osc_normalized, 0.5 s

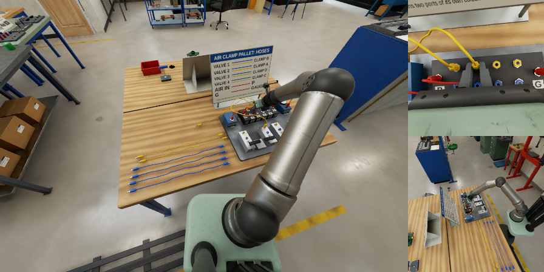R 681 -190 82, 51 16 -85, 29 -96 0, 13. Base. Head 0 55. Camera 4 150 712, 58 0 -82, 0 -100 0

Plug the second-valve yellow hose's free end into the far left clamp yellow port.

[-0.005, 0.002, 0.004, -0.013, 0.023, 0.000, 0.56, 0.000, 0.000, 0.000, 0.000, 0.000]
